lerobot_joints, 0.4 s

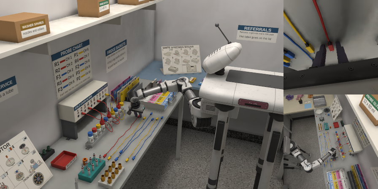R joints 62 103 -104 96 -99 89 -55, 752 -239 865, 0 -42 -91, 100 -1 1, 26. Torso joints 598. Base. Camera 18 1495 1934, 34 -84 -43, -93 -38 0
{"j1.pos": 62.2, "j2.pos": 103.1, "j3.pos": -103.8, "j4.pos": 96.4, "j5.pos": -99.4, "j6.pos": 88.7, "j7.pos": -55.3, "grip.pos": 24, "t1.pos": 598.5, "forward.pos": 0.0, "left.pos": 0.0, "turn_left.pos": 0.0}

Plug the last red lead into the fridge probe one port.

{"j1.pos": 62.4, "j2.pos": 102.9, "j3.pos": -103.7, "j4.pos": 96.3, "j5.pos": -99.2, "j6.pos": 88.4, "j7.pos": -55.5, "grip.pos": 0, "t1.pos": 598.2, "forward.pos": 0.2, "left.pos": 0.0, "turn_left.pos": 0.0}
